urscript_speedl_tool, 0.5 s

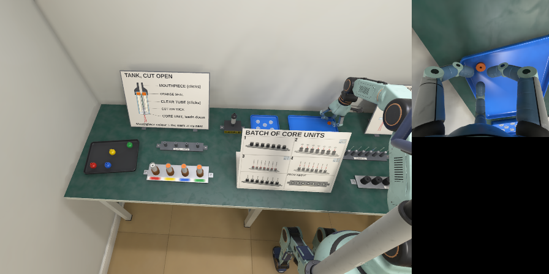R 647 968 720, 0 100 -1, -75 -1 -66, 27, tips 0 -21 133, 18 11 133, -18 11 132. Base. Camera 996, -1 84 54, 100 2 0

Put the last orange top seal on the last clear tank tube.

speedl(in_tool([-0.002, 0.001, 0.008, 0.00, 0.00, 0.00]), a=5)
rq_move(207)
set_thumb([0.000, 0.000, 0.000])
set_index([0.000, 0.000, 0.000])
set_middle([0.000, 0.000, 0.000])
set_base([0.000, 0.000, 0.000])
